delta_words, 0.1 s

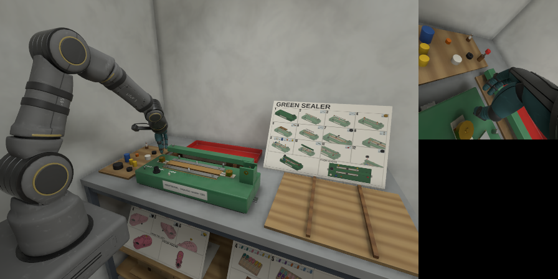R -207 337 826, 1 100 1, 3 -1 100, 34, tips 12 16 104, 20 62 105, 5 63 105. Base. Camera 437, -1 34 94, 100 3 0

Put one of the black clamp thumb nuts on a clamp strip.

R left 32 down 13 away 58 ccw 13 close 1t500500500i500500500m500500500 B500500500
